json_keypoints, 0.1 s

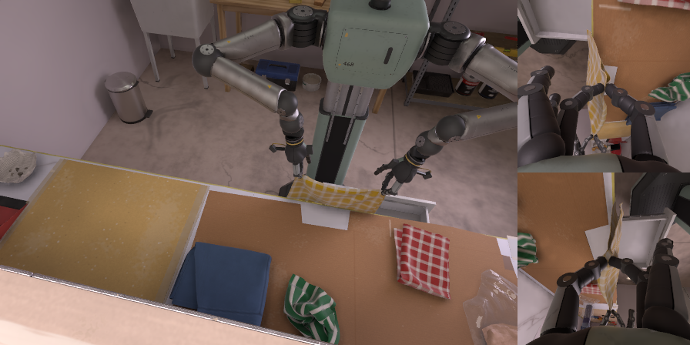R 415 -154 1039, 13 24 -96, -99 4 -13, 0, tips 0 -3 143, 23 83 143, 0 14 144, -23 77 146. L 418 149 1040, 13 -27 -95, 99 4 13, 0, tips 0 11 145, 23 -77 145, 0 -6 147, -23 -77 145. Base. Camera 1144 -155 1979, -60 -12 -79, -21 98 1
{"right": {"points": [399.5, -182.0, 1155.0, 425.2, -154.1, 1040.7, 405.4, -153.4, 1038.2], "thumb": [0.0, -3.3, 143.2], "index": [23.0, 83.5, 143.4], "middle": [0.0, 14.3, 144.4], "ring": [-23.0, 77.2, 145.5]}, "left": {"points": [401.8, 181.8, 1154.3, 427.9, 149.6, 1041.3, 408.1, 148.8, 1038.7], "thumb": [0.0, 11.0, 145.1], "index": [23.0, -77.0, 144.9], "middle": [0.0, -6.2, 147.0], "ring": [-23.0, -77.2, 144.9]}, "base": [0.0, 0.0, 0.000]}

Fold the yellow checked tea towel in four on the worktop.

{"right": {"points": [425.3, -181.7, 1151.9, 452.0, -154.0, 1037.9, 432.2, -153.2, 1035.2], "thumb": [0.0, 3.9, 139.5], "index": [23.0, 88.6, 140.0], "middle": [0.0, 3.3, 140.4], "ring": [-23.0, 76.5, 145.3]}, "left": {"points": [427.5, 182.1, 1151.2, 454.6, 149.8, 1038.4, 434.8, 149.0, 1035.6], "thumb": [0.0, -1.2, 139.8], "index": [23.0, -77.1, 144.9], "middle": [0.0, 11.9, 137.8], "ring": [-23.0, -77.3, 144.8]}, "base": [0.2, 0.0, 0.000]}
